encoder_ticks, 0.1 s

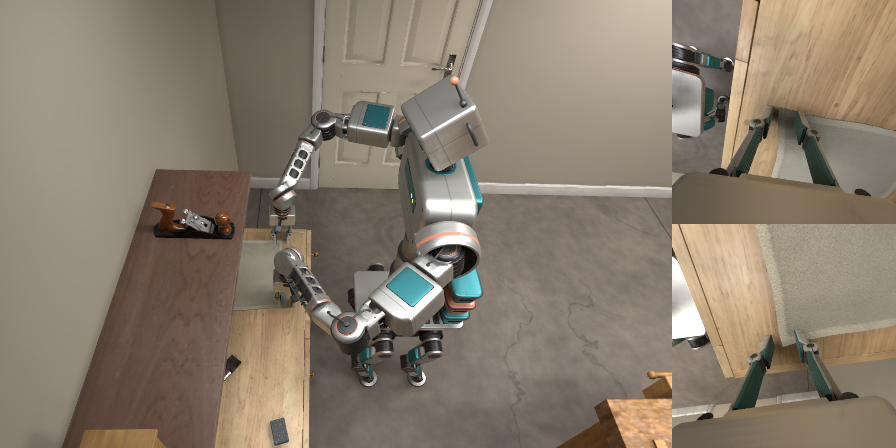R joints 87 17 -106 84 -119 85 129, 571 -79 20, 5 1 -100, 99 10 5, 37. L joints 76 40 -91 101 -136 97 129, 537 217 21, 6 1 -100, 99 9 6, 37. Torso joints 355. Camera 464 1065 1474, -6 -64 -76, -100 3 6
3036,2240,842,3003,697,3011,3510,37,2907,2498,1013,3198,503,3153,3514,37,355

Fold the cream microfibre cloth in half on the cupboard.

3030,2238,841,2995,695,3005,3509,30,2903,2494,1013,3187,503,3148,3511,29,355
